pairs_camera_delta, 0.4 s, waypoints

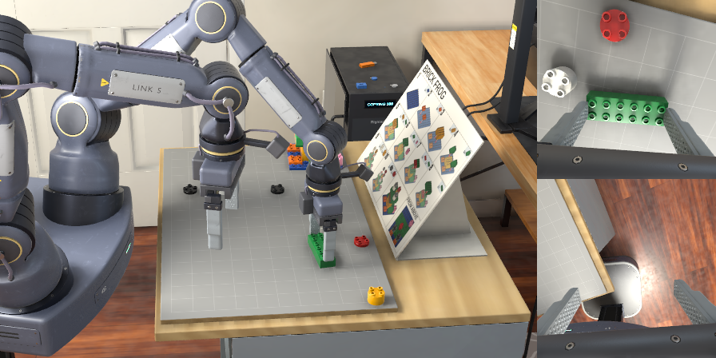R -70 66 1404, -1 87 49, -17 48 -86, 110. L 107 125 1799, 0 87 49, 23 48 -85, 89. Base. Camera 1031, 1 -87 -49

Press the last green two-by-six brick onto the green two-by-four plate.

R: position x=+0 y=+0 z=+0 | L: position x=+0 y=-41 z=-3 rotation rx=+0.1 ry=+0.3 rz=+0.4 grip=-10 | base forward=+0 left=+0 turn_left=+0.0
